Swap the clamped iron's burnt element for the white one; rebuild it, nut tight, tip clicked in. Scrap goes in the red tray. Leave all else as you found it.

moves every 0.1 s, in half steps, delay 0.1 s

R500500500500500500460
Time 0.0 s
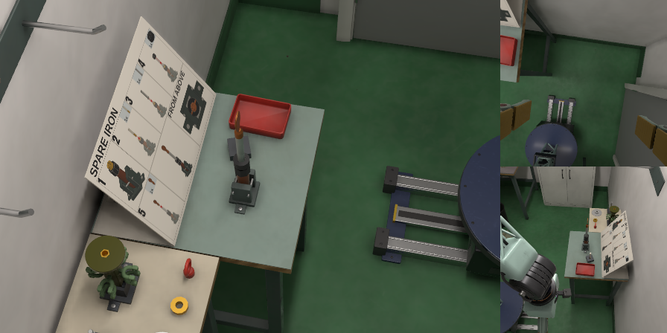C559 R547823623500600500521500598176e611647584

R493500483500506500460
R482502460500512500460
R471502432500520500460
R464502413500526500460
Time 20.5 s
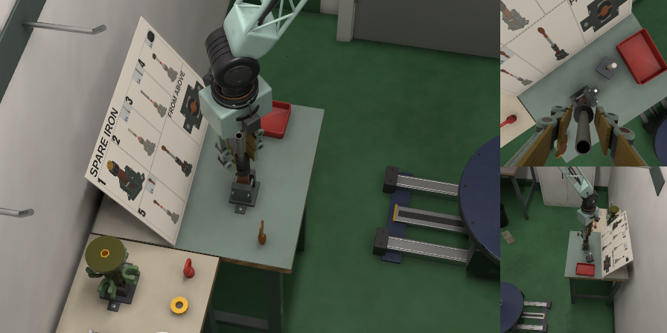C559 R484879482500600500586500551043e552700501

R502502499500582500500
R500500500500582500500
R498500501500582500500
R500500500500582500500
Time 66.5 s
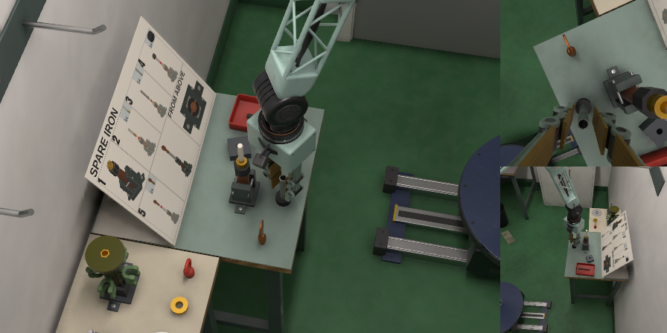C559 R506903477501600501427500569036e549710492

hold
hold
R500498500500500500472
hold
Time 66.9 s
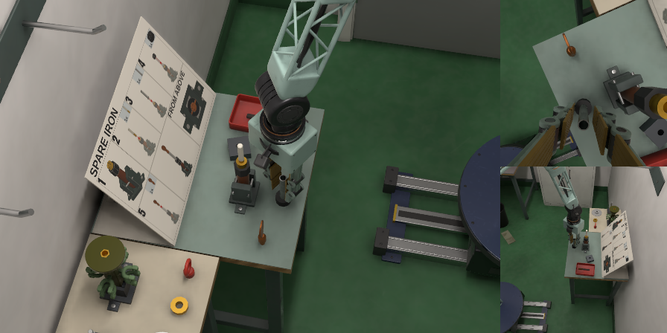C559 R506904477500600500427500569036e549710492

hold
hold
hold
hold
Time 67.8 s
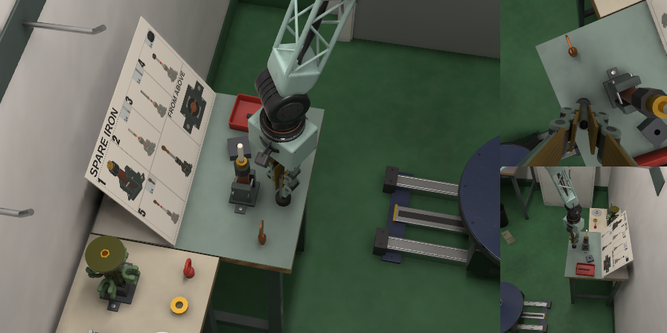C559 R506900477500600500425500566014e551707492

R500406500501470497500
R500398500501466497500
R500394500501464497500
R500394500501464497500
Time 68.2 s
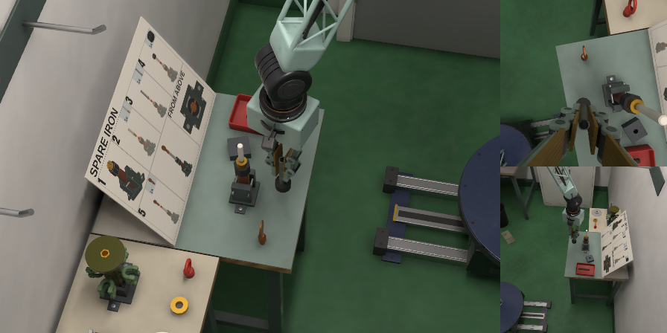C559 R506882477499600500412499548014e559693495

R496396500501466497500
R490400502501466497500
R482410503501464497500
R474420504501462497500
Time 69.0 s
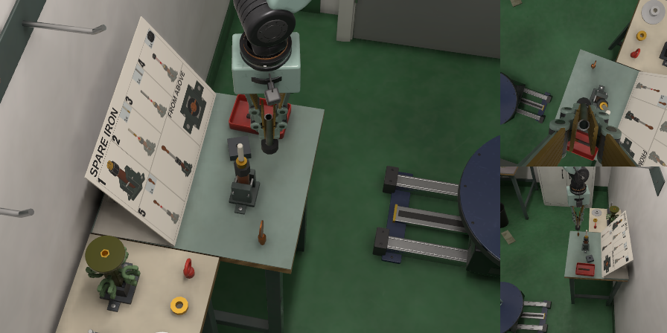C559 R499846478500600500400500500014e573672502

R433508511501470502500
R454524508499476503500
R475520503500486504500
R493508503
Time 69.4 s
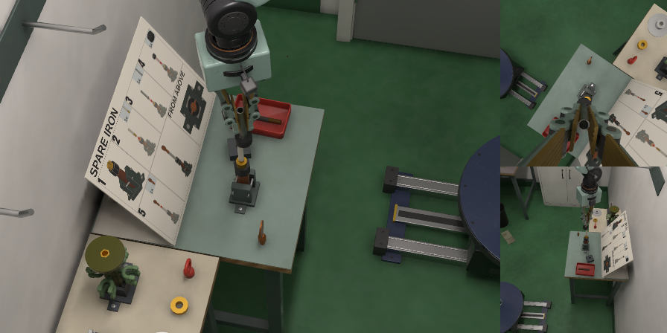C559 R486843481502600500403502476014e567679504

hold
hold
R500500500
hold
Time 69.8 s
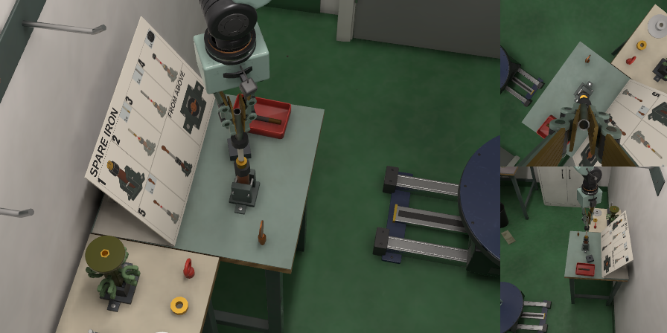C559 R484845482500600500404500472014e567679504

R500506500
R500522500
R500532500
R500530500
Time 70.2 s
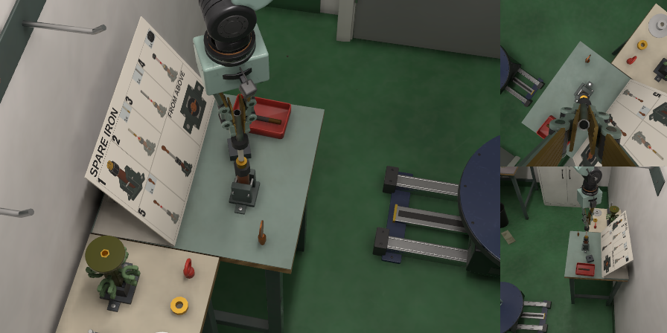C559 R484847482500600500404500472014e565680504

R500522500
R500518500
R500514500
hold
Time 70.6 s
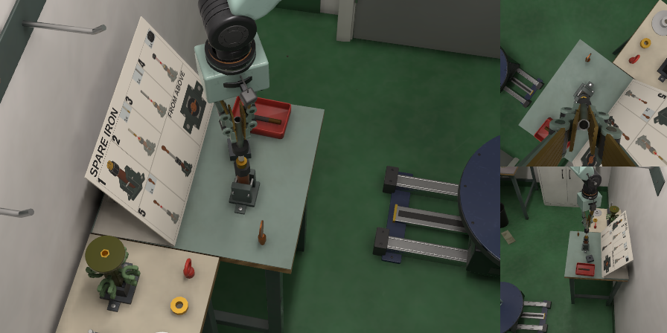C559 R484853482500600500404500472014e563684503

hold
hold
hold
R500518500
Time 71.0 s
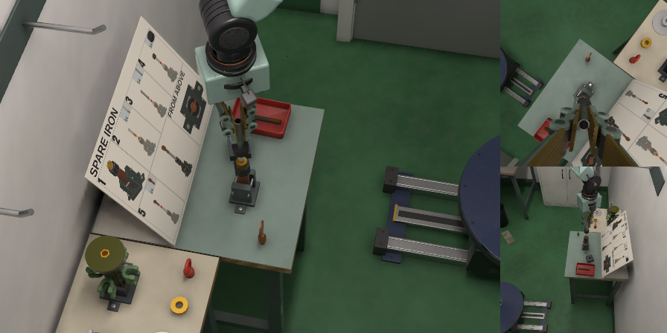C559 R484853482500600500404500472014e563684503

R500536500
R498546501
R500542500
R500536500
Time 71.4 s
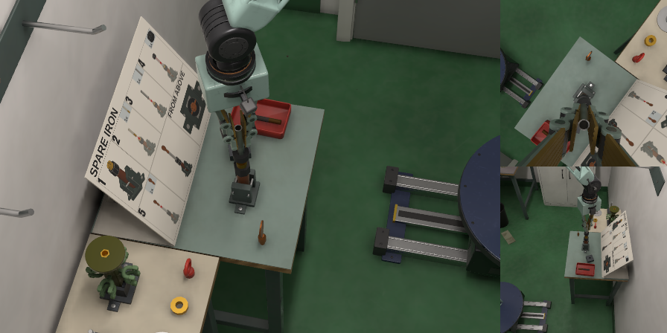C559 R484861482501600500404501472014e560688503

R500532500
R502524499
R502518499
R502508499
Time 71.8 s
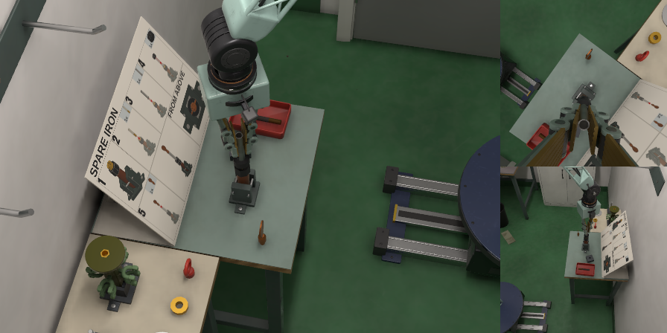C559 R484867482500600500404500472014e557692502

R500504500
hold
hold
R500504500500500500531
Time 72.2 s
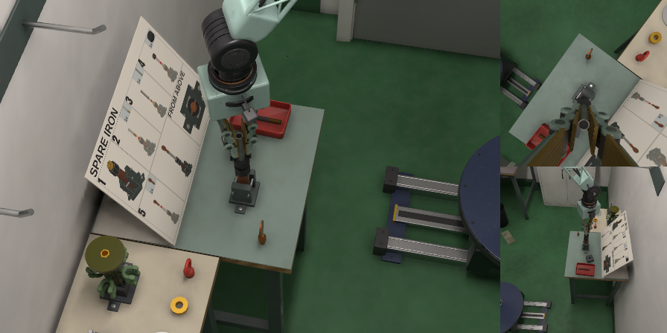C559 R484867482500600500404500472014e557692502

hold
R500504500
hold
hold
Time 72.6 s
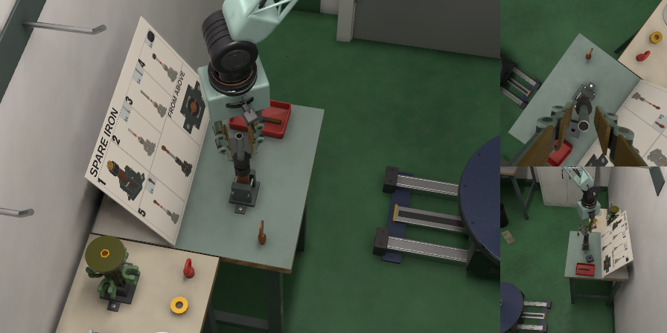C559 R484868482500600500404500472042e557693502

hold
R500514500
R500536500
R499552498
R500548500
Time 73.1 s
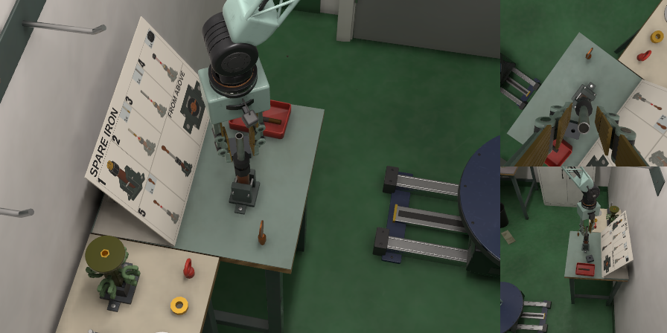C559 R484871482500600500404500472046e555695501

R500530500
R500512500
hold
hold
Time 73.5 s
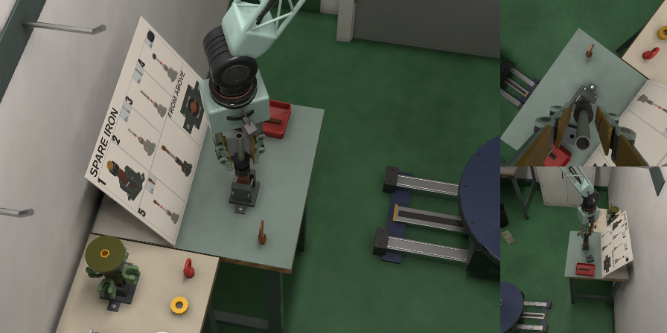C559 R484878482501600500404501472046e552700501

hold
R500502500500500500478
hold
R500500500
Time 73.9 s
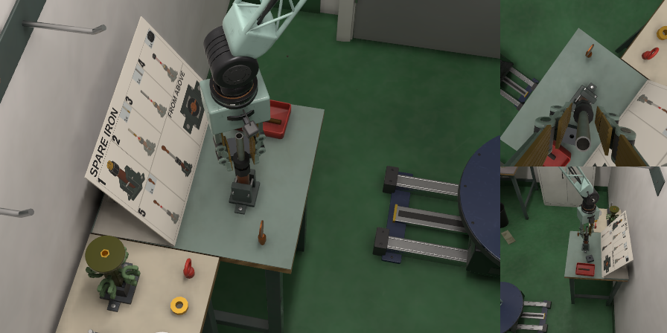C559 R484878481500600500404500472046e552700501

hold
hold
hold
R500498500500518500500
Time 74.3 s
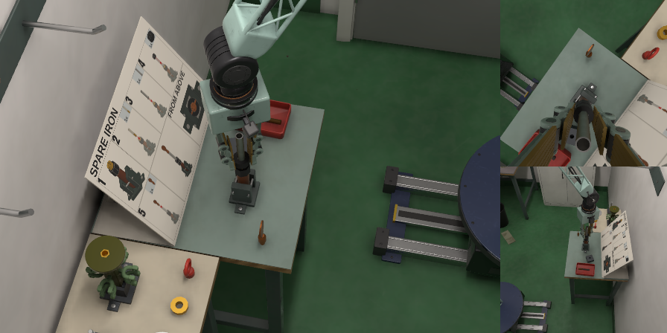C559 R484878481500600500404500472034e552700500

R500498500500550500500
R500500500500574500500
R500500500500582500500
R500500500500582500500
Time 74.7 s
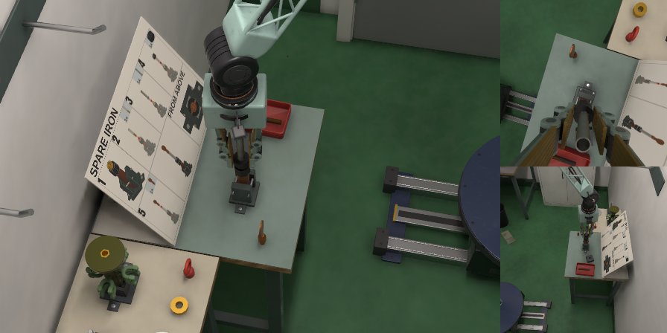C559 R484878481500600500401500512034e552700501

R500500500500582500500
R500500500500582500500
R500500500500582500500
R500500500500582500500
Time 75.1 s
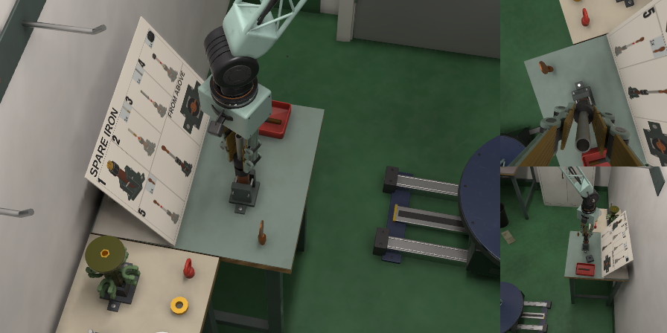C559 R484878481500600500426500567034e552700501

R500500500500582500500
R500500500500582500500
R500500500500582500500
R500500500500582500500
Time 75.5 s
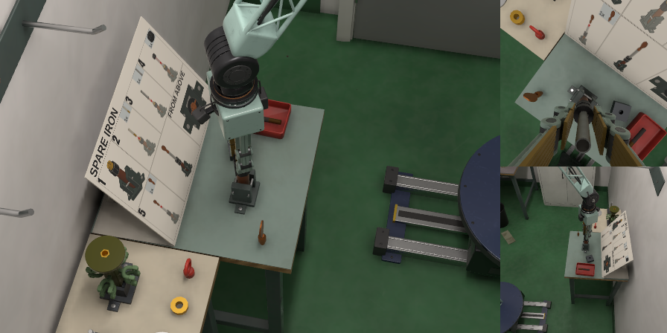C559 R484878482500600500478500598034e552700501

R500500500500582500500
R500500500500582500500
R500500500500582500500
R502500499500582500500
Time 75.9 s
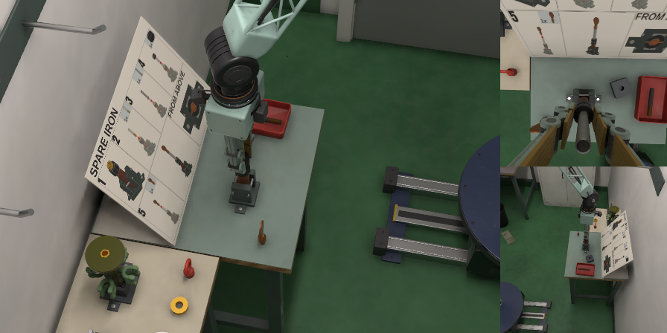C559 R484879482500600500539500592034e552700501

R500500500500582500500
R500500500500582500500
R500500500500582500500
R500500500500582500500
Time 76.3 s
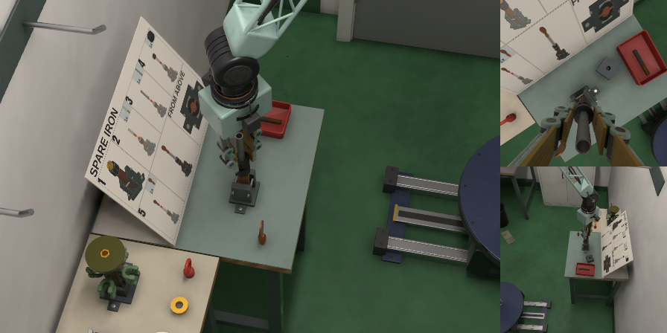C559 R484879482500600500585500553034e552700500

R500500500500582500500
R500500500500582500500
R500500500500582500500
R500500500500582500500
